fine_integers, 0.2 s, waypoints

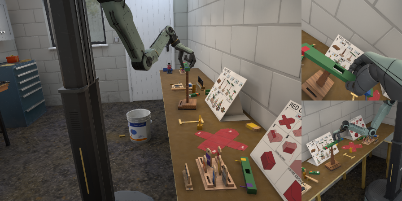R 444 485 329, 0 1 -100, 100 -1 0, 24, tips 20 35 148, 31 79 150, 8 79 149, -14 51 67. Base. Camera 344 -1049 601, -10 94 -32, 99 9 -6
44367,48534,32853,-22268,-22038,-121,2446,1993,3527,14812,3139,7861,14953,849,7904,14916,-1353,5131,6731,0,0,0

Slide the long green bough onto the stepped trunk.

44599,50212,32230,-23279,-20730,-494,970,2492,6827,13512,2839,5961,14353,737,6228,14236,-1349,5050,6777,-3,0,-2
